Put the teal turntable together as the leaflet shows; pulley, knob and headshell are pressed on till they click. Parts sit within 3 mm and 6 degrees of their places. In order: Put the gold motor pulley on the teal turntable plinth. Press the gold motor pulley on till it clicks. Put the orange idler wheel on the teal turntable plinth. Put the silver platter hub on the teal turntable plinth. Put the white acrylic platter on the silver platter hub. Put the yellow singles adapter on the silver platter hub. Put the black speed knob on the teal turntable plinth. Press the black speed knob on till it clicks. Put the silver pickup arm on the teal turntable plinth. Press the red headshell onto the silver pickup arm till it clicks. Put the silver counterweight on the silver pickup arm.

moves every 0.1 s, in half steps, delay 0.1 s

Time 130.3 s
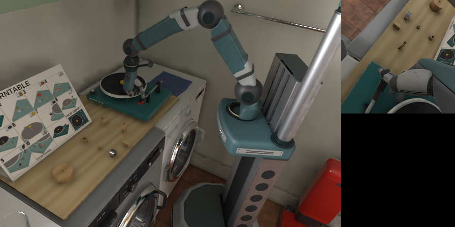C537 R479663514533581549451559436000t566556607i521546621m505543614e546558489

hold
Rt499498502i500503501
Rt495483510i501517506m500497493
Rt483461517i500538507m500495480
Rt462444515i497549502m501498470
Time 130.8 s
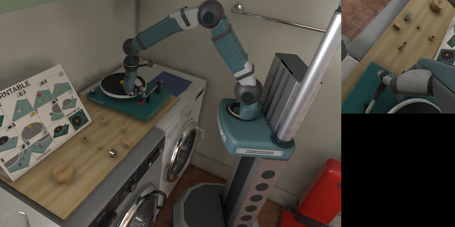C537 R479664514533580549451559436000t563547613i522557626m505541609e546558489

Rt458449506i493541496m501504471
Rt470468499
Rt485485497
Rt493495498m500501497
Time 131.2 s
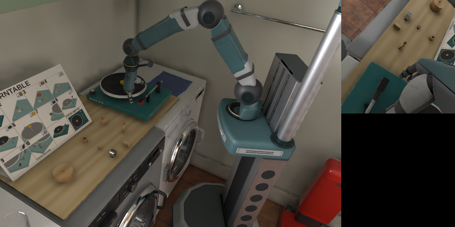C537 R479664514533580549451559436069t520491624i516605624m506543576e546558489

hold
R499494494t498509501i500485502
R499482478501496504500t500517502i500482502
R497472451502490508500t500516501i500485501
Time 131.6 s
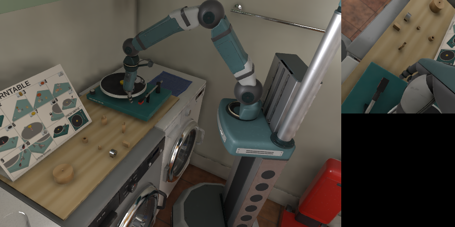C537 R479663513533581549451559436062t515493624i515597625m506544574e546558488

R495474415503484514500t500513500i500490500
R493486387502480518500t500505500i500496500
R491500371501478522500t500505500i500496500
R492510366500476527500t500512500i500491500m500500499
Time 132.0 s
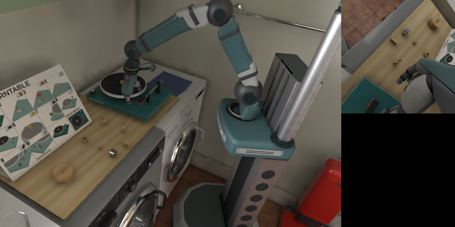C537 R477659495518582554453555431042t515508624i515584626m506544574e552553481

R492516364498476529500t500502500i500498500m501500500
R492522364497478531500t500499500m500500501
R490530365495478532500t500497500m500500501
R488536367493480530500
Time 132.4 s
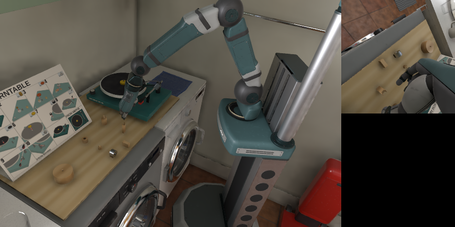C537 R474662469492584554455545423036t515512625i515581626m506544574e557550472

R489546369490480529500
R488554376490482527500
R485566389491484523500
R484570413491488516500
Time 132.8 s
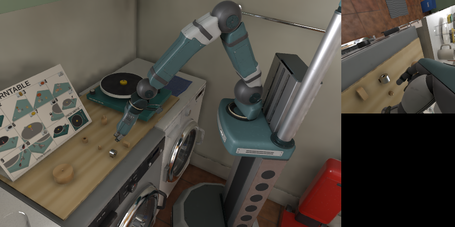C537 R471672444469583546458532415036t515512625i515582626m506544575e555552463

R488564447492494512500
R492546475495498507500
R498524490
hold
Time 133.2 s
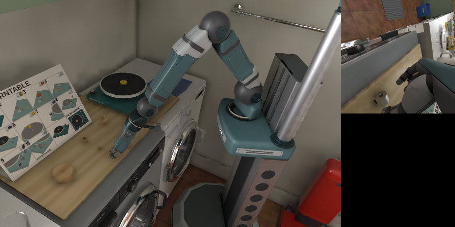C537 R468683435461582542460526412036t515512625i515582626m506544575e546559457

hold
hold
R492516508500502500500t500505500i500495500
R485530516500504500500
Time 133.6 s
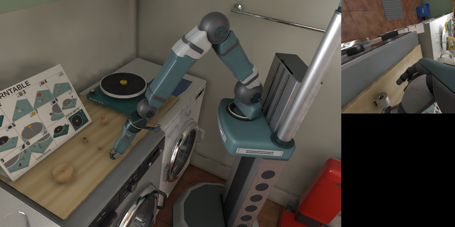C537 R468684435461582542460525412036t515512625i515582626m506544575e546560456

R480540521500506500500t500505500i500495500
R480538519t500504500i500495500
R485530516500504500500t500504500
R490520510t500505499i500494499m500500499
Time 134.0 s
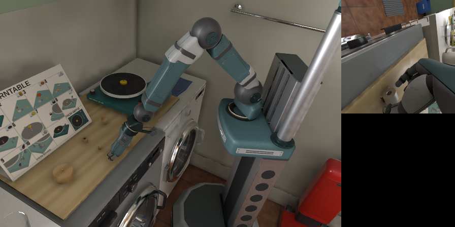C537 R464691439463582543457526414027t515518625i515575626m506544575e540565456

R495510507t501520496i502479495m500500497
Rt500501500i500501500m500499500
Rm500500501
Rt499494501i499508501
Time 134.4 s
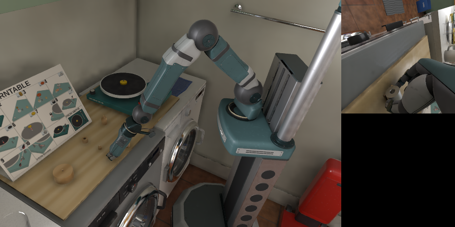C537 R463693440463582544456526414017t516524624i516569625m506543573e538567457

Rt499503500i499498500
Rt500505500i500496500
Rt500506500
Rt500505500i500496500
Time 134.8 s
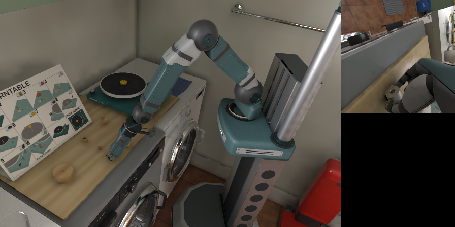C537 R463693440463582544456526414017t515525624i515569625m506544574e538567457

Rt500499500i500496500
Rt501505499i501495499
Rt501512497i501489497m500500497
Rt502519495i503483495
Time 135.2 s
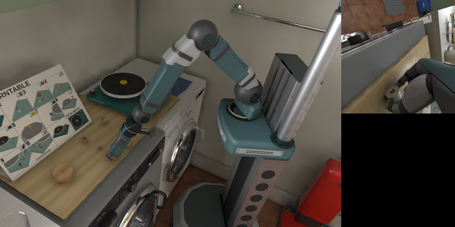C537 R463693440463582544456526414015t515526624i516567625m506544574e538567457

Ri502484495m500500497
Rt501518495i502483495m500500497
Rm500500497
Rm500500497
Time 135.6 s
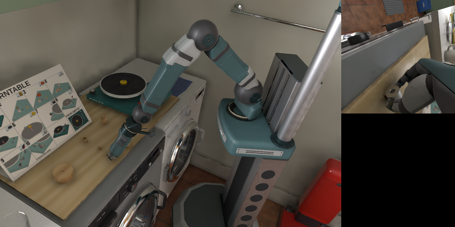C537 R463693440463582544456526414013t515528624i515567625m506544569e538567457

R500498500
R500482502498502502500m500500497
R501460506
R501432524495510505500m500500497
R501414547492516510500
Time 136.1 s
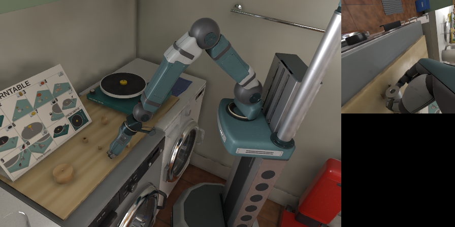C537 R463690440463582543455525414013t515528624i515567625m507544566e540564458

R497412579489526515500
R493420602488532517500m500501498
R488436618486536520500
R484446627486538522500
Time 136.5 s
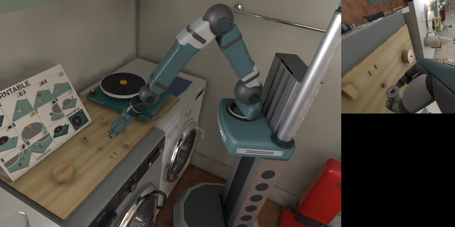C537 R463673454462582543440514421013t515528624i515567625m507544564e551554466

R483456633485540524500
R486462637485542526500
R492470637486542530500
R501472639487540532500
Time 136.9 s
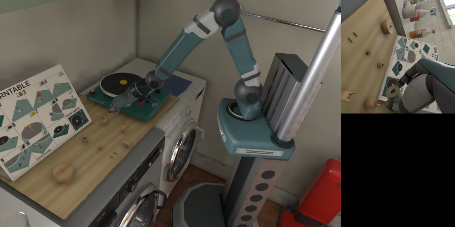C537 R460663479461580545419494441013t515528624i515567625m507545562e556551475

R517478638487540534500
R531482636488540536500
R548486630488540538500
R562490625490538537500
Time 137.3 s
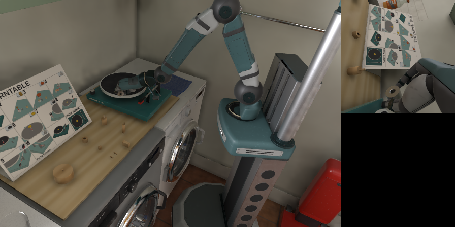C537 R462658506456576549411470467013t515528624i515567625m507545562e557551483

R577496620492536537500
R588500613495536534500
R594506606497534531500
R597510603497534531500
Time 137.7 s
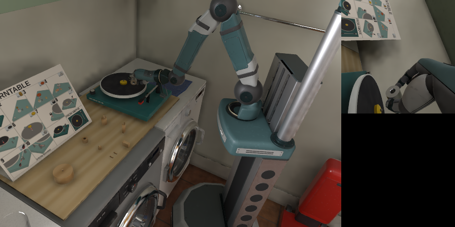C537 R476656529451567556416446492013t515528624i515567625m507545562e557552492

R599514600499534531500
R597520601500534529500
R593530602504534526500
R587540601503532524500
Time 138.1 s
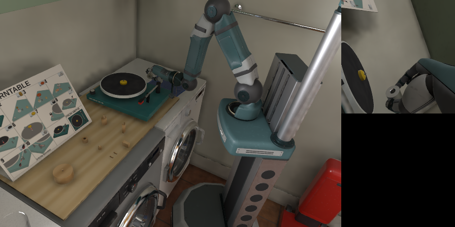C537 R495658549452558566430429511013t515528624i515567625m507545562e554559506

R572552588504526519500
R553560572504520516500
R531558546503512512500
R516546523
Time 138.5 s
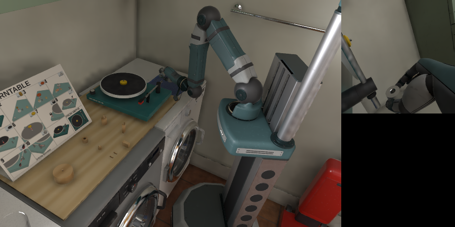C537 R510667567457550575444420521013t515528624i515567625m507545562e551574524

R508526506502502502500
hold
hold
hold
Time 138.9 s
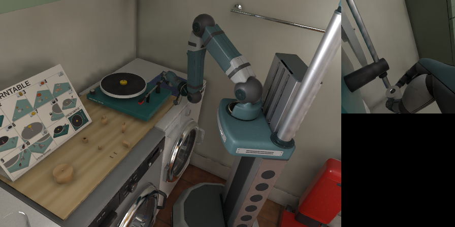C537 R512673570458548577447418522013t515528624i515567625m507545562e548582530

R496502493
R493506485500496500500
R491506479500496500500
R491504479500496500500
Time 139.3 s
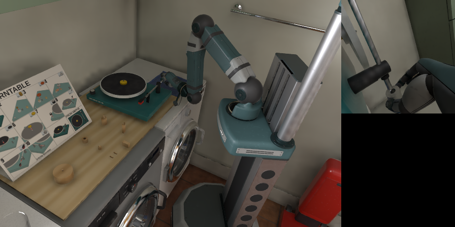C537 R511674568457548577447418521013t515528624i515567625m507545562e548582529

R491500479500496500500
R491500479500494500500
R491498478
R491500479500494500500
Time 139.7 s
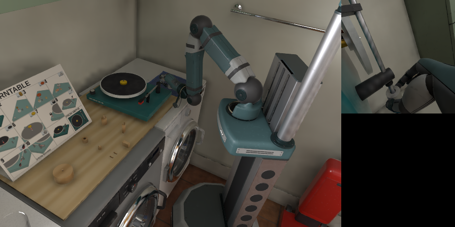C537 R509674564454548575446418519013t515527624i515566625m507545562e546583528

R489500480
R490500482500496500500
hold
R498500498
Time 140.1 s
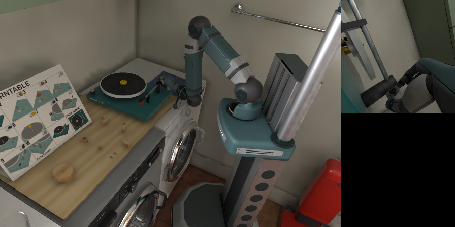C537 R508674560452548574446418518014t515527624i515566625m507545562e544583526

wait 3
Rt500510498i501492498
Rt500501500i500499500
Rt500498500i500502500
Rt500496500i500504500
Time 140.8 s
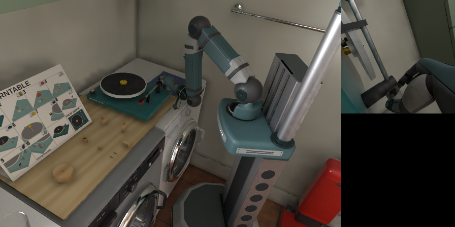C537 R508674560452548574446418518015t515526625i515567625m507545562e544583526

Rt500490499i500510500m500499503
Rt500490499m500499507
Rt500494500i500505500m500499508
Rm500500506
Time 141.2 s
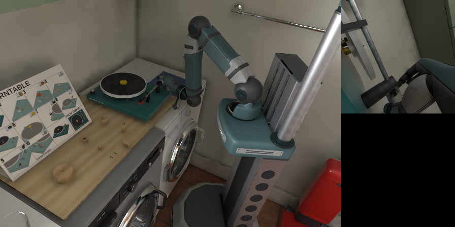C537 R507674560452548574446418518028t515518624i515576625m507544566e544583526

Rm500500505
Rt500501500
R503496495
R511488485
